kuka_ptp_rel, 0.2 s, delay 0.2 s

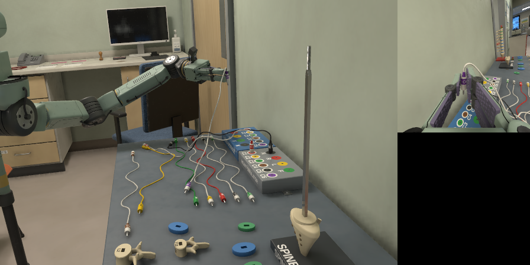R joints -66 74 58 74 46 60 73, 878 159 1027, 61 -79 -6, -78 -58 -24, 11. Torso joints 566. Base. Camera 608 -1082 1221, 13 94 -30, 99 -16 -6

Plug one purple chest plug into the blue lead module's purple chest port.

PTP_REL {A1 -0.02, A2 -0.41, A3 3.67, A4 4.88, A5 2.86, A6 -11.49, A7 -8.89}
GRIP(0.0)
